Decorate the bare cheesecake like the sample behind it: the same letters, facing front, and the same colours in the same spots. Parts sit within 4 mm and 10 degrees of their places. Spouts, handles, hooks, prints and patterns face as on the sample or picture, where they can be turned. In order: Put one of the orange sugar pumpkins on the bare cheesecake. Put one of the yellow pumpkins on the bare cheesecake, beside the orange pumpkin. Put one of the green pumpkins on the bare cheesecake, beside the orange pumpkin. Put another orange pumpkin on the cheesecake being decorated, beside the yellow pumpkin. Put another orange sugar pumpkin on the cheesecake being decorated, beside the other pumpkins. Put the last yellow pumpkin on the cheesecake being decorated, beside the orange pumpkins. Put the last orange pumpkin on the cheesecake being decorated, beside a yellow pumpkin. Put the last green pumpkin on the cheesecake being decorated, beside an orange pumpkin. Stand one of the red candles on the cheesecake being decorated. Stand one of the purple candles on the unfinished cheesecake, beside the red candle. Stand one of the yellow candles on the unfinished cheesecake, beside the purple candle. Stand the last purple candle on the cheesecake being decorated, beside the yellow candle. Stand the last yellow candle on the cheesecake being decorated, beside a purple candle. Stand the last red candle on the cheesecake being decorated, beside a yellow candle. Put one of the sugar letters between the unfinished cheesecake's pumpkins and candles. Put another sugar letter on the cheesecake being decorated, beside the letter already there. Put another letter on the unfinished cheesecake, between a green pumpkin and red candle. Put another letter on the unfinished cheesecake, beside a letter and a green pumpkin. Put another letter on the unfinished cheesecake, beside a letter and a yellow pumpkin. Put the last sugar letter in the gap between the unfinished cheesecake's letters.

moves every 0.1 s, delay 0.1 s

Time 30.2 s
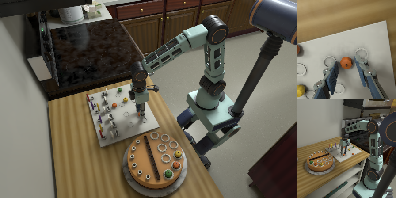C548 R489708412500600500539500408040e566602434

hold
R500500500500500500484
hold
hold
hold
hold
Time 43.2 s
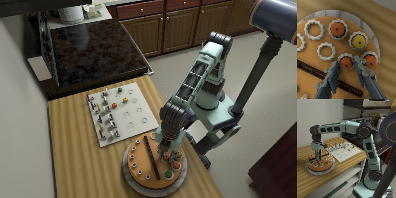C548 R518692342499600500587500451036e567607414

R500495500
R500488500
R498480503
R496474508
R489478519500499500508
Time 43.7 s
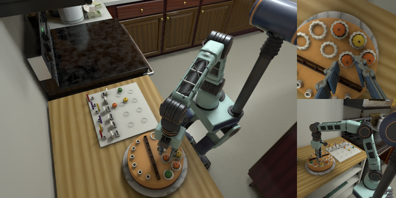C548 R518686343499600500587500451036e567606415

R481491535
R474501548
R471506554
R470508555
R469509556501499500500
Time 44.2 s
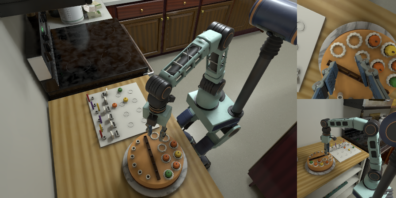C548 R506683365500600499588500452044e569603425

R469509558
R469509558
R470508556
R469508556500499500500
R470509555
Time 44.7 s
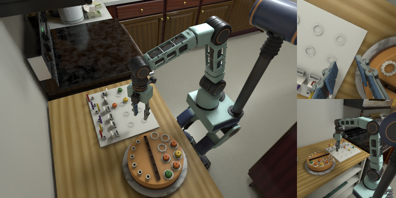C548 R489688396500600499588500453044e568601433

R469509557501499501500
R469509557
R469509557
R472510552
R477514543
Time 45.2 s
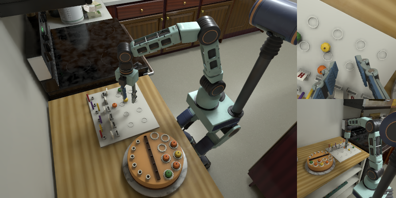C548 R473693427500600500589500455044e559603436

R484516530501499501500
R491515515
R497510505
R500505501
R500501500500500500500
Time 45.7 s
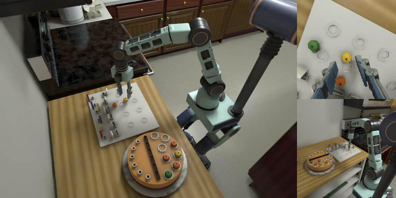C548 R467700438500600500590500455044e552606438

hold
hold
R500505500500500500496
R501510500
R501514500
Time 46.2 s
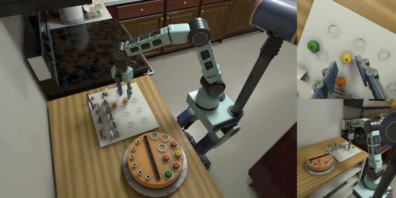C548 R467702439500600500590500455041e551606438

R500515500e497502495
R500515500
R500511500
R500505501
hold
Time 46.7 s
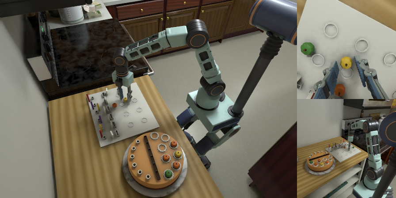C548 R467708438500600500590500456040e550607437

R500500500
R500500500500500500484
hold
hold
hold
hold
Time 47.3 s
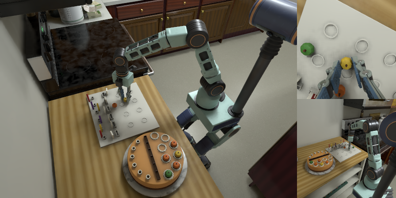C548 R467709439500600500590500456028e549608437

R500500500500500500495
hold
hold
R500492500
R501483498
R505473491
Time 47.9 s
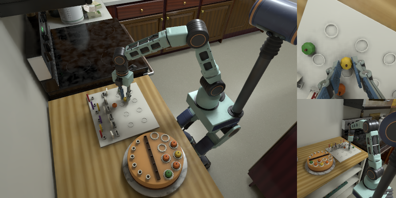C548 R467706439500600500590500456027e550607437

R511468481
R520470466500499500500
R527478453
R531485446500498499500
R531488445
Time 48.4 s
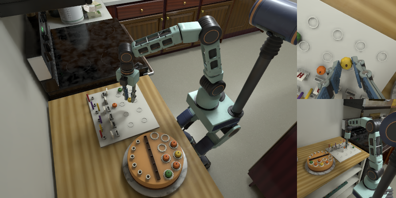C548 R477692421499600500590501456027e560603436

R531489446500499499500
R531489445
R531489444499498500500
R532489445
R532489445
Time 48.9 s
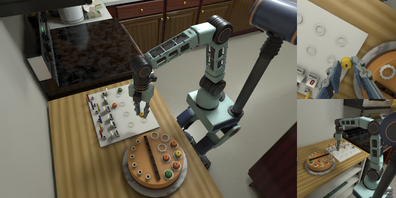C548 R494686391499600500591501459027e569601433

R531489446500499499500
R531490444500498499500
R530493447
R526502454499498500500
R520511465
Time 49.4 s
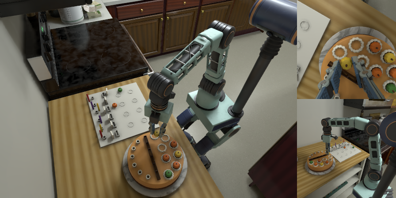C548 R510681362499600501592501461027e570602426

R512514479499499499500
R505513491
R501508498
R500503500
hold
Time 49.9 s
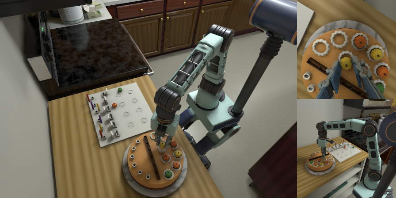C548 R515687354500600500593500462027e569603422

hold
hold
R500504500
R500509500
R500510500
R500508500
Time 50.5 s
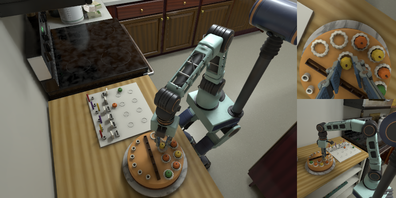C548 R515689354500600500593500462027e569604422

R500506501
R500505501
hold
R500501500
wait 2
R500501500500500500510
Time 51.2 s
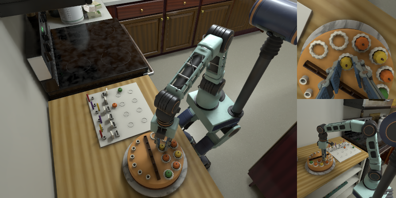C548 R515692354500600500593500462027e568604421

R500501500500500500508
hold
hold
R500496500
R500488500
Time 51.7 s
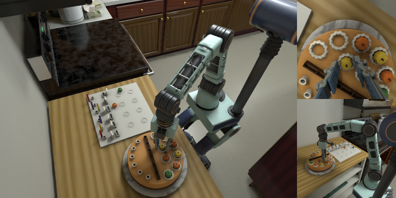C548 R515692354500600500593500462036e568604421

R498480502500500500508
R494475507500501500500
R485480517500503500500
R473491531500504500500
R463502542500504500500
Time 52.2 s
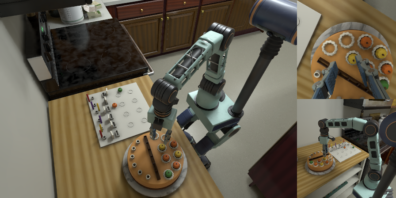C548 R510682359500600500592500460044e569603424

R459508547500504500500
R458509549500504500500
R457510550501504500500
R457510550501504500500
R457510549500504501500
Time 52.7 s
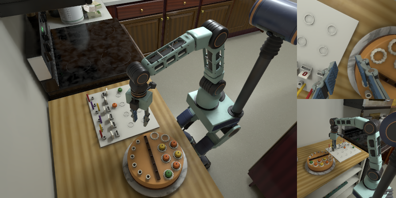C548 R488686386501600500588499453044e564603428

R458509548500504501500
R457510550501505501500
R458510549501505501500e474511501
R457510549500504501500e471513502
R462512544500504501500
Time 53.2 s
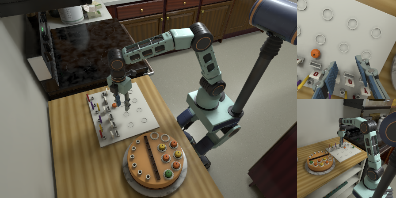C548 R465691413500600500584500446044e551608430

R467515538500504501500
R477516527500504501500
R488516514
R496511504501501501500
R499505500501501500500
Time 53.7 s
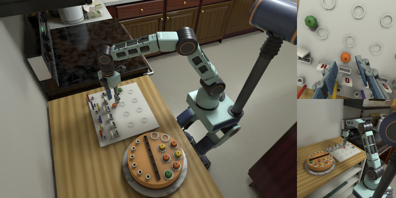C548 R452699428500600499581500441044e539614433

hold
R500500500
hold
R500503500500500501496
R500507501
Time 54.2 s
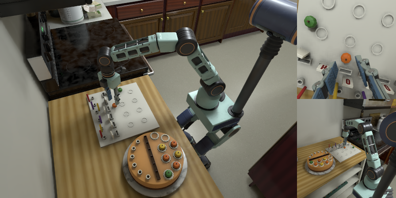C548 R452700428500600500580500440044e538614433

R501512501
R500516500
R500516500
R500513500
R500508500
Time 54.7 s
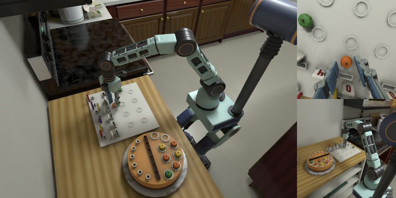C548 R452707428500600500580500440040e538615432

hold
hold
R500499500500500500484
hold
hold
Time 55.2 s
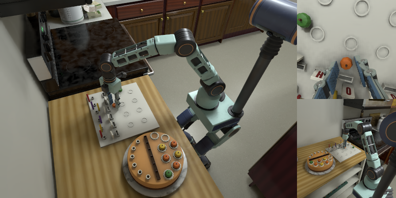C548 R452709428500600500580500440036e537615432

hold
hold
hold
R500500500500500500495
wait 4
R500493500
R501485500
R505473496500497500500
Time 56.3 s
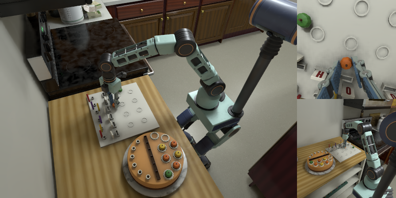C548 R452708428500600500580500440027e537615432

R512465490500495500500
R524467478500493500500
R535473468500491499500
R542482462500490499500
R543489461500490499500
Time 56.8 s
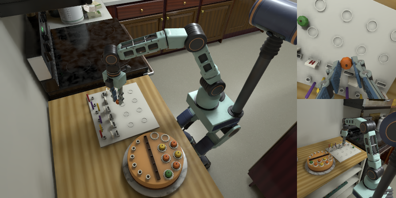C548 R462692419499600500586501449027e548609432

R544492459500489499500
R545492458500490499500
R546492458500490499500
R546493459500490499500
R545493459500490499500
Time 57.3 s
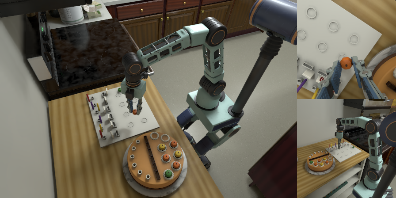C548 R486687397499600500594501466027e565602433

R544493459499490499500
R544493460499490499500
R543494461500490499500
R539499465500490499500
R530505473499490500500
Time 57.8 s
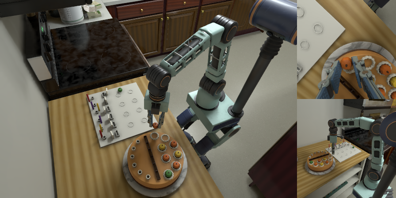C548 R510683375499600500599501485027e574600433

R518509484499492500500
R508510493500495499500
R502508498500497499500
hold
hold
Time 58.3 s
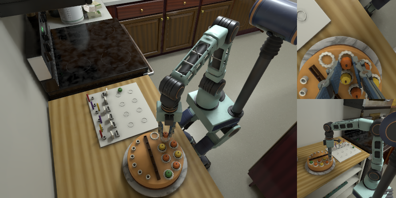C548 R519687366500600500600500498027e575600431

hold
R499504499
R499508499
R500510500
R500508500
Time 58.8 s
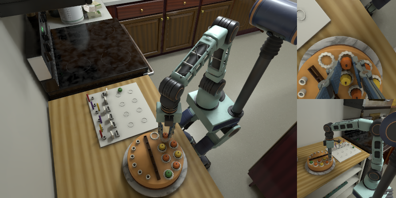C548 R519689366500600500600500498027e575600431

R500507500
R500505500
R500503501
hold
R500501500
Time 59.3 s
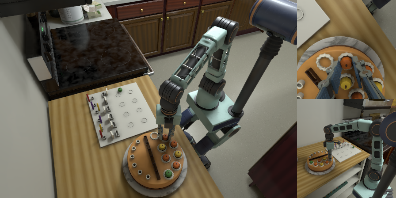C548 R519692366500600500600500498027e575600431

hold
R500501500500500500510
R500501500500500500508
hold
hold
R500498500
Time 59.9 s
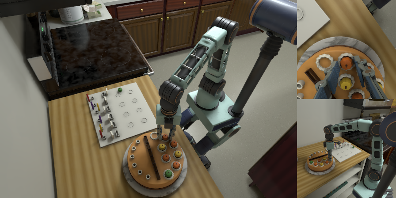C548 R519692366500600500600500498035e575600431

R500492500
R499485501500501500508
R496479506500504500500
R491478514500507500500
R480486529500510500500
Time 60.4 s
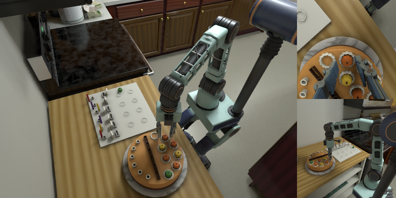C548 R518686367500600500600500495043e576600432

R471498542500513500500
R466505550500514500500
R464507553500514500500
R463508553500514500500
R464508552501514500500
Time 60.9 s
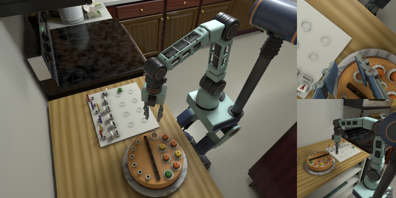C548 R503684390500600499596500472044e576599437

R464508553501514500500
R463508554501514501500
R463508554500514501500
R464508552500514501500
R463508552501514501500
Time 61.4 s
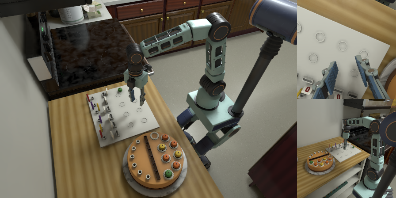C548 R484689419500600499585499448044e567601438

R463508552501514500500
R463508553501514500500e466513500
R465509551501514501500
R470512544500514501500
R476515536500513501500
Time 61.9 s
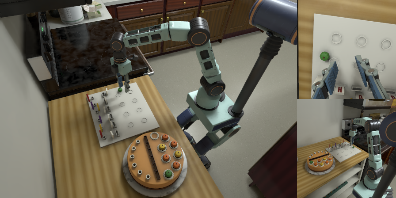C548 R464693448500600500568500427044e550607439

R485516522501511501500
R493513508501507501500
R498507501
R500503500500501501500
hold
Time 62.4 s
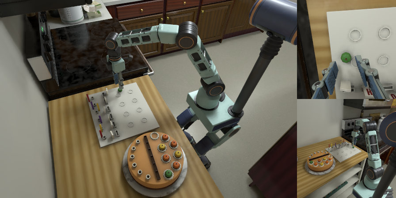C548 R457700458500600500556500417044e541612441

hold
R501504500500500500496
R501509500
R501514500
R500516500
